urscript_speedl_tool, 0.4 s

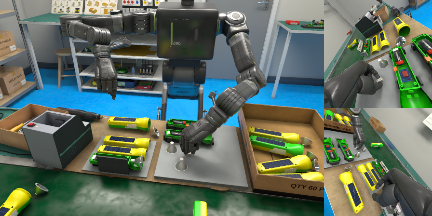R -186 408 815, 0 100 0, 33 0 -94, 5, tips 15 33 125, 16 61 126, 7 44 74, -10 40 66, -21 39 60. L 108 541 645, 0 100 0, 99 0 16, 0, tips 15 -44 124, 16 -68 124, 6 -43 74, -10 -40 66, -21 -40 59. Camera 1322, 0 50 87, 100 -1 0

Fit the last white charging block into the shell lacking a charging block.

speedl(in_tool([0.000, 0.000, 0.000, 0.00, 0.00, 0.00]), a=5) # right
rq_move(244) # right
set_thumb([0.000, 0.000, 0.000]) # right
set_index([0.000, 0.000, 0.000]) # right
set_middle([0.000, 0.000, 0.000]) # right
set_ring([0.000, 0.000, 0.000]) # right
set_little([0.000, 0.000, 0.000]) # right
speedl(in_tool([0.063, -0.013, -0.096, 0.01, -0.09, 0.13]), a=5) # left
rq_move(255) # left
set_thumb([0.001, -0.006, -0.002]) # left
set_index([0.001, 0.006, -0.001]) # left
set_middle([0.000, -0.001, -0.010]) # left
set_ring([0.000, 0.001, -0.007]) # left
set_little([0.001, -0.001, -0.008]) # left
